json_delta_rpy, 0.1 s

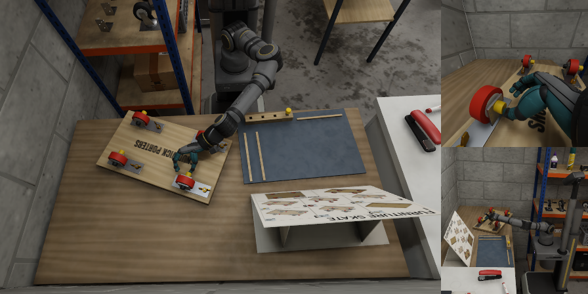R 651 -202 65, 68 -26 -69, -29 -95 8, 33, tips 10 17 104, 20 62 105, 5 62 106. Base. Camera 972 -34 890, -44 -4 -90, 1 100 -5

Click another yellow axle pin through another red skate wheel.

{"arm": {"position": {"x": -7.0, "y": 5.7, "z": 10.8}, "rotation": {"roll": 0.0, "pitch": 0.9, "yaw": 1.0}, "grip": 0.50, "thumb": {"thumb_x": 0.8, "thumb_y": -1.2, "thumb_z": 0.0}}, "base": {"forward": 0.3, "left": -0.2, "turn_left": 0.0}}
